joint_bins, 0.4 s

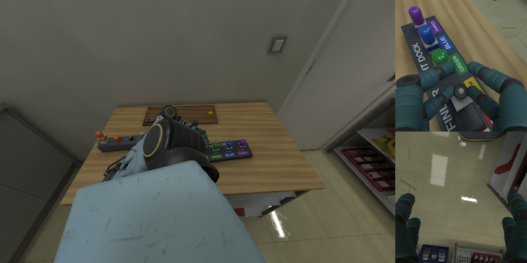R joints 128 50 -117 116 -67 83 149, 411 -182 273, 0 0 -100, 0 100 0, 112, tips 19 -66 131, 19 66 131, -19 66 131, -19 -66 131. L joints -45 8 69 117 97 -94 9, 206 441 106, 63 -47 -62, -60 -80 0, 14, tips 19 15 131, 19 -15 131, -19 -16 131, -19 16 131. Torso joints 719. Base. Head 74 47. Camera 73 77 618, 18 65 -73, 96 -27 0

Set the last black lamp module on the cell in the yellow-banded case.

128 128 128 128 128 128 128 255 128 128 128 128 128 128 128 128 128 128 128 128 128 128 128 125 128 128 125 33 128 128 128 128 128 128 128 129 128 128 128 128 128 128 128 128 128 128
